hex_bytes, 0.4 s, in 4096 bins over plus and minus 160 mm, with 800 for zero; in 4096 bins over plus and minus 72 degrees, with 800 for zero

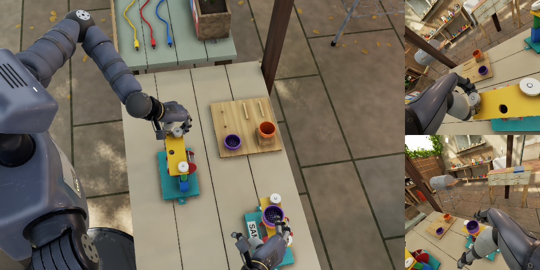R 163 1100 393, -25 64 72, 94 0 33, 96, tips 15 -12 123, 21 106 124, 4 106 125, -13 107 122, -28 104 102. L -50 1229 755, 1 100 0, -88 0 -47, 22, tips 13 -28 124, 24 -65 125, 6 -65 125, -10 -40 61, -21 -40 55. Base. Camera 1403, 2 86 52, 100 -2 0

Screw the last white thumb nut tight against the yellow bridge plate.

8008008008008008000008008008008008008008008008008008008008008008008097FF80E7F17FEAE9EDE81080580A8008008008008008008027FC7D77F97FA7E3800800800
